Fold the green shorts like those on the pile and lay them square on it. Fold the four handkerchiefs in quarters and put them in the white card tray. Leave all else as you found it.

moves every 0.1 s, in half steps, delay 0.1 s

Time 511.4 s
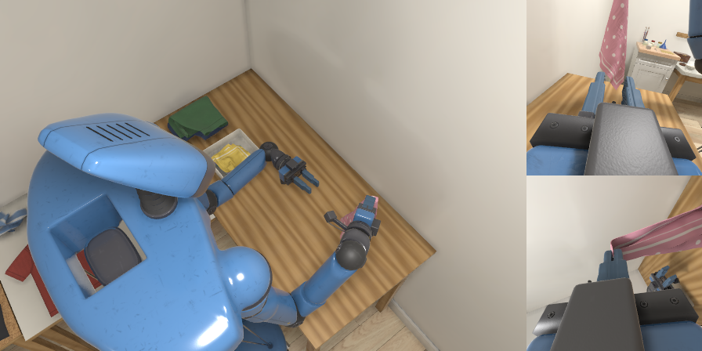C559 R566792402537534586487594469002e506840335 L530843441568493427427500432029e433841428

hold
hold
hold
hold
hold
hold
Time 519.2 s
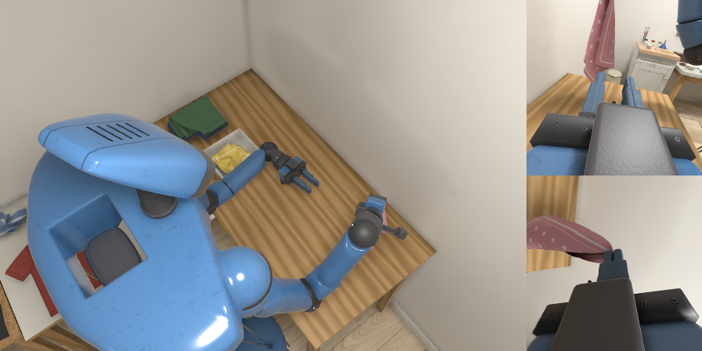C559 R575798405538559572517419557002e518833344 L530843441568493427427500432029e433841428

hold
hold
hold
hold
hold
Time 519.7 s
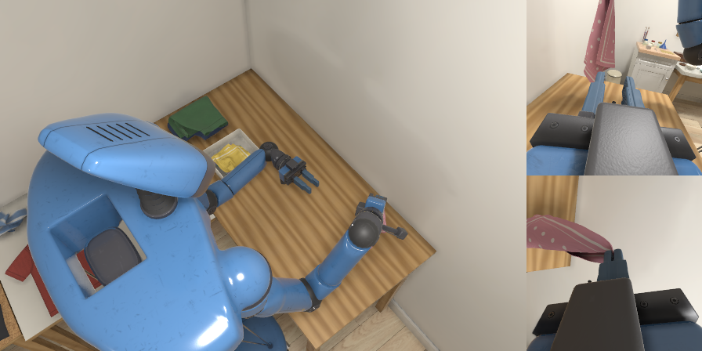C559 R575798405538559572517419557002e518833344 L530843441568493427427500432029e433841428

hold
hold
hold
hold
hold
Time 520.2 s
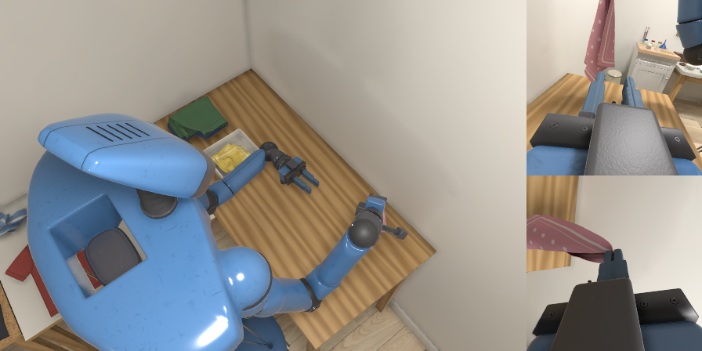C559 R575798405538559572517419557002e518833344 L530843441568493427427500432029e433841428

hold
hold
hold
hold
hold
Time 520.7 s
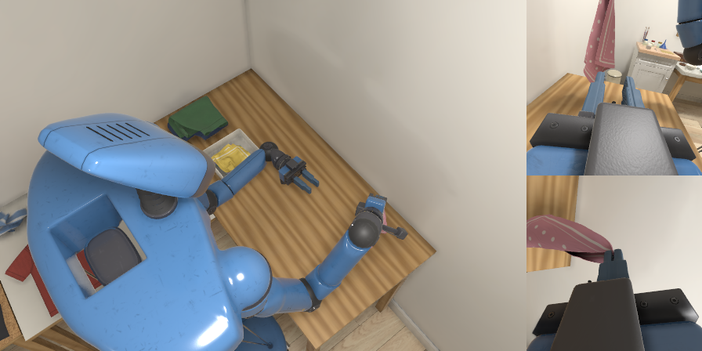C559 R575798405538559572517419557002e518833344 L530843441568493427427500432029e433841428

hold
hold
hold
hold
hold
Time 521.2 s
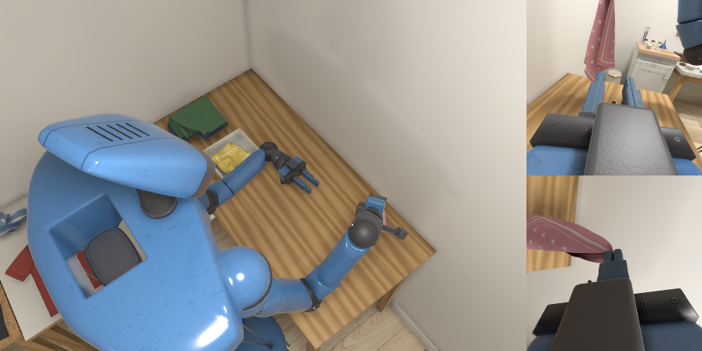C559 R575798405538559572517419557002e518833344 L530843441568493427427500432029e433841428

hold
hold
hold
hold
hold
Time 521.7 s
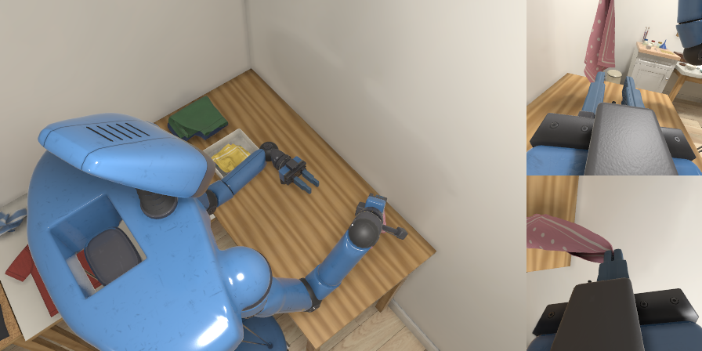C559 R575798405538559572517419557002e518833344 L530843441568493427427500432029e433841428

hold
hold
hold
hold
hold
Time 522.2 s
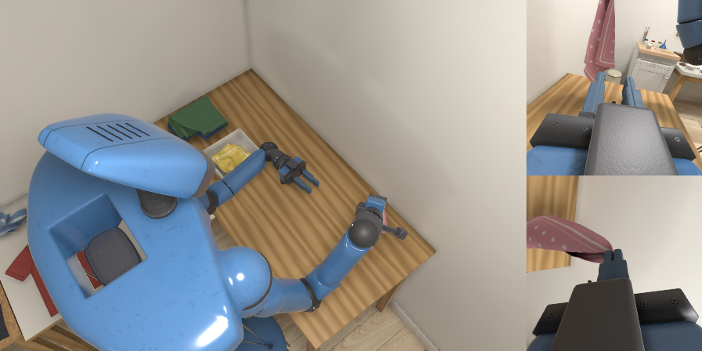C559 R575798405538559572517419557002e518833344 L530843441568493427427500432029e433841428

R497498499501494497500 L501502494
R494498499501488494500 L504506488499500498500
R493496497505482492500 L507512481498500497500
R493496497505478490500 L509514480495500496500
R492496495504476488500 L510514479495498496500
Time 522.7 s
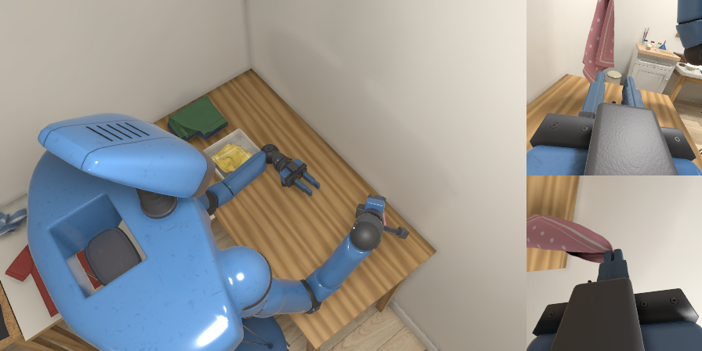C559 R574797404532555577507418556002e518834341 L532844438568491427427501432029e433841427

R491494496504476488500 L509514477496498498500
R489494498504476488500 L509516477496500498500
R489494498504476488500 L509516477497500495500
R491496496504476488500 L510514479497500495500
R491496496507476489500 L510514479495500496500
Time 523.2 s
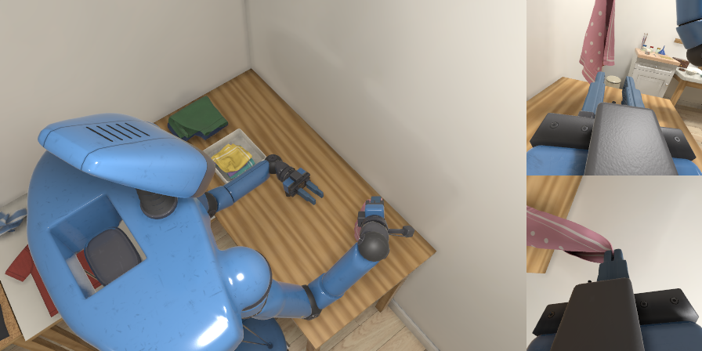C559 R571796403520549585484416552002e518834338 L534849432568485428427501432029e434841425

R491496496507476489500 L510514479495498496500
R491494496504476488500 L508516479496498498500
R489494498504476488500 L508514479498500497500
R488496496504476488500 L510514479497500495500
R490496495504476488500 L510514479495500496500
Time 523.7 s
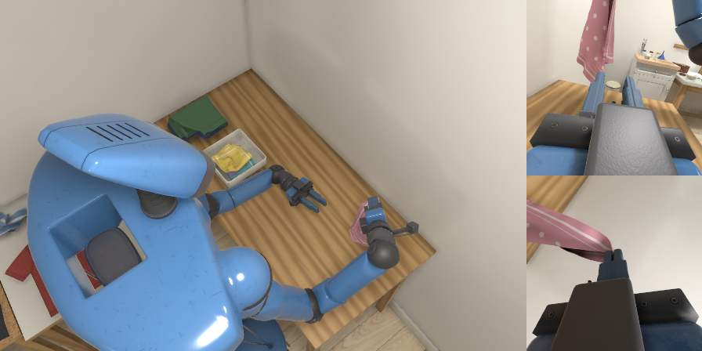C559 R568795403506544590466416543002e520834336 L537853426567481429427501431029e435841424

R491496496504478488500 L509514480496500498500
R492498495504482491500 L507512481498500497500
R495498496503486493500 L504508488
L501504494
R497498499
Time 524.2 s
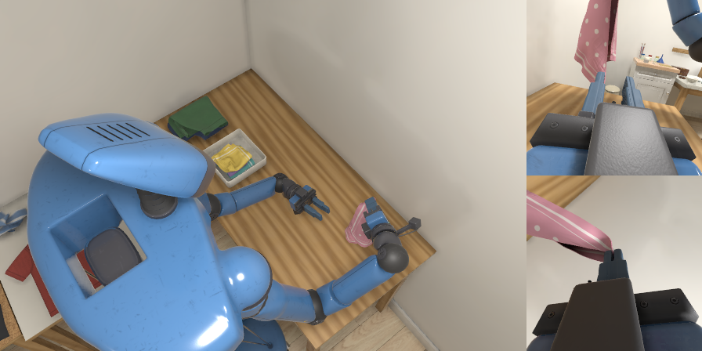C559 R566794401493540591450419532002e522833335 L539856421567477429427501431029e437841424

L500500500498500501500
hold
hold
hold
hold
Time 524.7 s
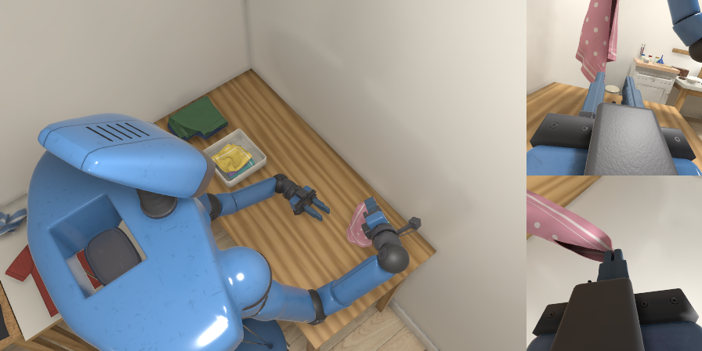C559 R566794401492540591450419532002e522833335 L540856421567476430428500431029e437841424

hold
hold
hold
hold
hold
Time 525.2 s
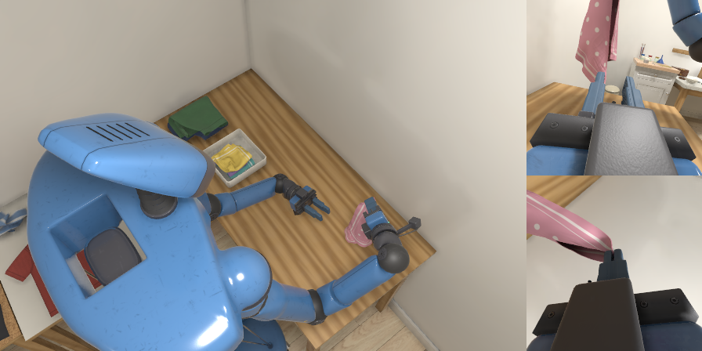C559 R566794401493540591450419532002e522833335 L540856421567476430428500431029e437841424

hold
hold
hold
hold
hold
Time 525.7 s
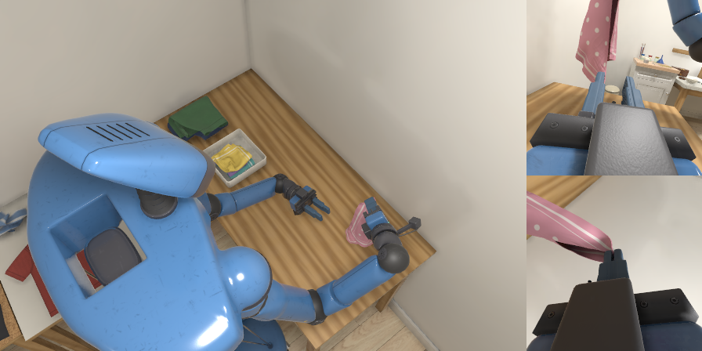C559 R566794401493540591450419532002e522833335 L540856421567476430428500431029e437841424

hold
hold
hold
hold
hold
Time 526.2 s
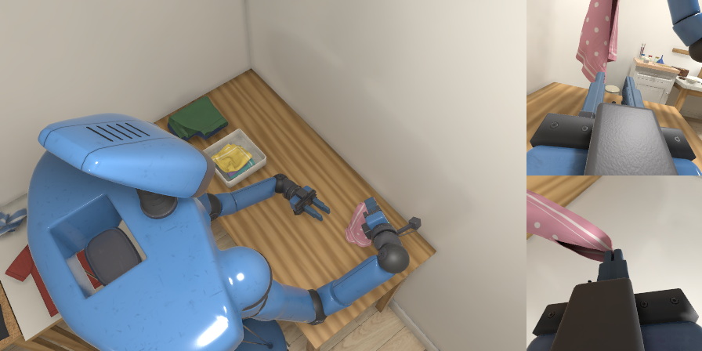C559 R566794401493540591450419532002e522833335 L540856421567476430428500431029e437841424

hold
hold
hold
hold
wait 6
L505502490500500500504
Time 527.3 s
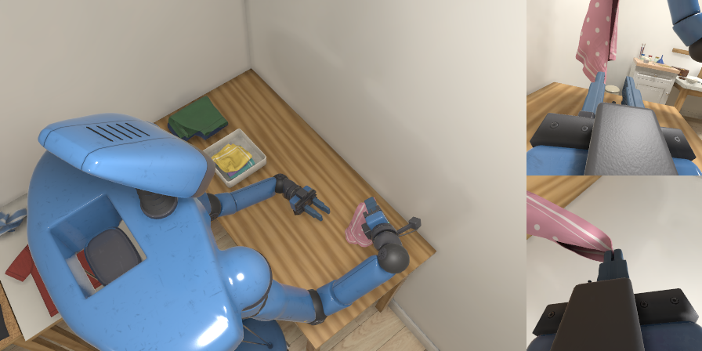C559 R566794401493540591450419532002e522833335 L540856421567476430428500431029e437841424

L510504479500502500500
L517506468500506500500
L525508461500508500500
L527508457500508500500
L524508456500508500500
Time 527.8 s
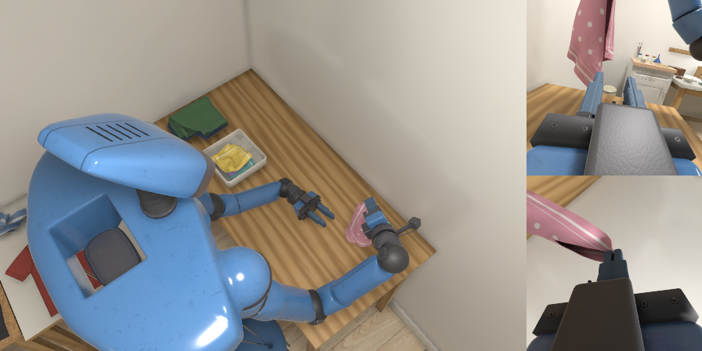C559 R566794401493540591450419532002e522833335 L543858415564476427425500434033e441840424

L524506459500508500500
L524502463500508500500
L523500466499508498500
L522498467499510498500
L521498470500510500500
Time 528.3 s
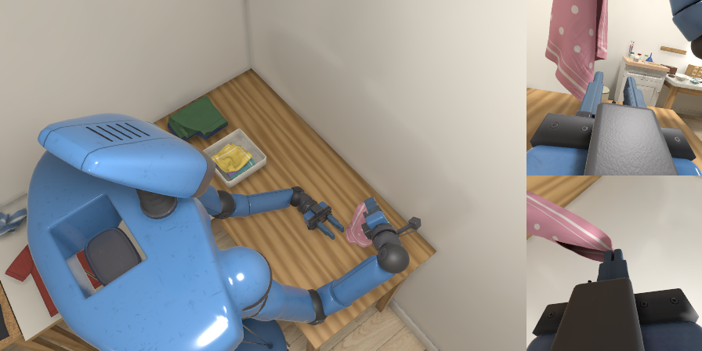C559 R566794401493540591450419532002e522833335 L550859404558475422420500440033e450836424

R494498499 L516498473500508500500
R487496494 L505496482500508500500
R479494490 L495494492500510500500
R478494488 L491492496500510500500
R478494488 L489494498500508500500
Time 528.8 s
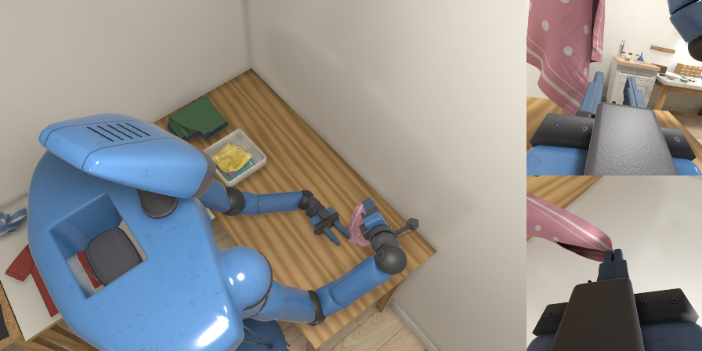C559 R564794400493540591450419531002e521833334 L553858398551474418415500448033e458832424

R478494488 L491494496500508500500
R478494488 L491494496500508500500
R481494488 L491492496500508500500
R481494488 L491492496500508500500
R482494490 L493494497500508500500
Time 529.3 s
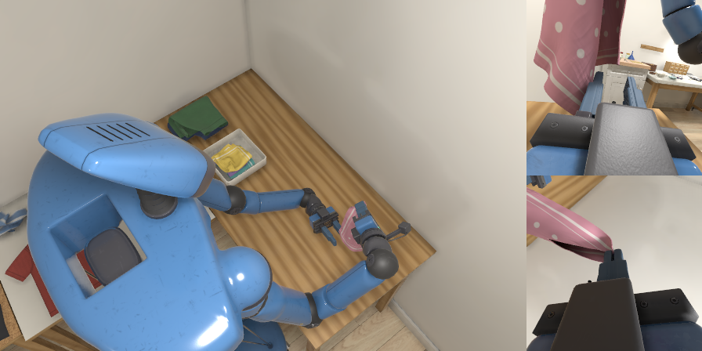C559 R558792397493540591450419532002e519835333 L551857397544475414411500454033e459831425

R487496494 L494496499500506500500
R493498497
L499500498
hold
hold
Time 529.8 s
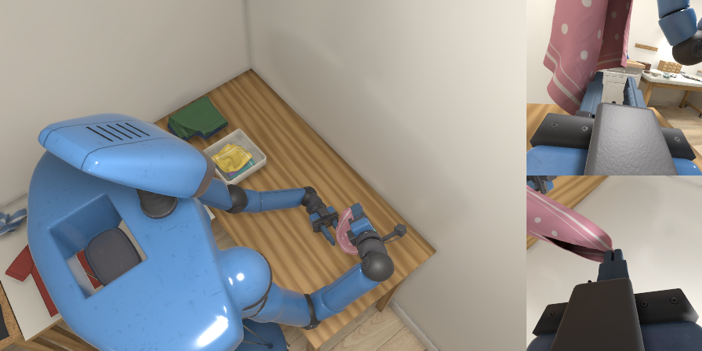C559 R555791395493540591450419532002e518835332 L550856396540475412409500458033e460831426

hold
hold
hold
hold
hold
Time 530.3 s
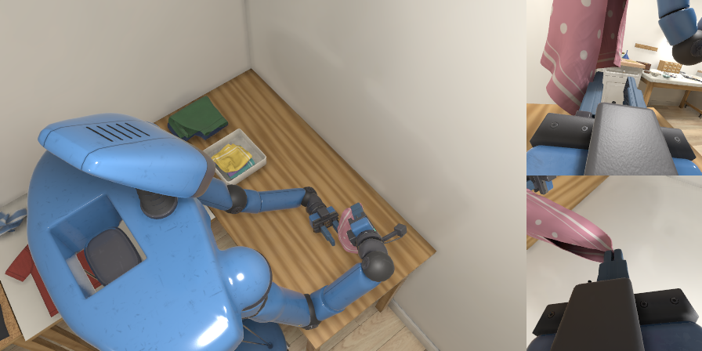C559 R555791395492540591450419532002e518835332 L550856396540475412409500458033e460831425

hold
hold
hold
hold
hold
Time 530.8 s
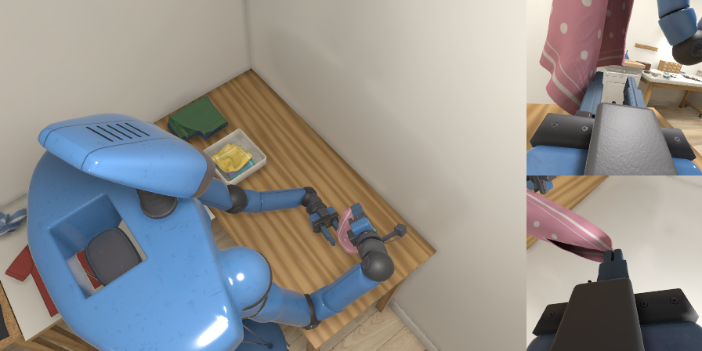C559 R555791395492540591450419532002e518835332 L550856396540475412409500458033e460831425

hold
hold
hold
hold
hold
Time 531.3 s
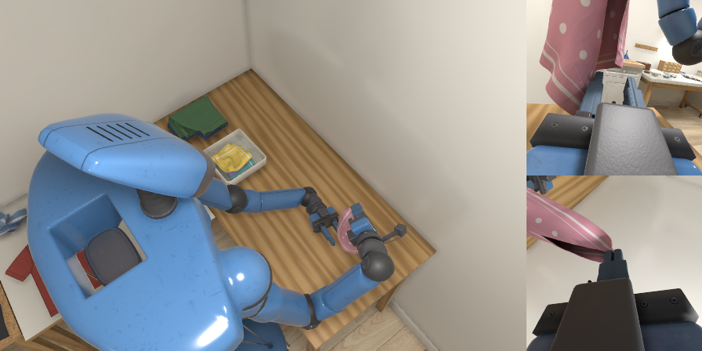C559 R555791395492540591450419532002e518835332 L550856396540475412409500458033e460831425

hold
hold
hold
hold
hold
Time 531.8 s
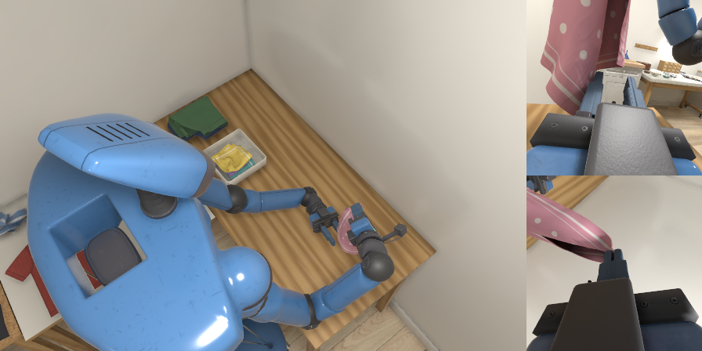C559 R555791395492540591450419532002e518835332 L550856396540475412409500458033e460831425

hold
hold
hold
hold
L498492501
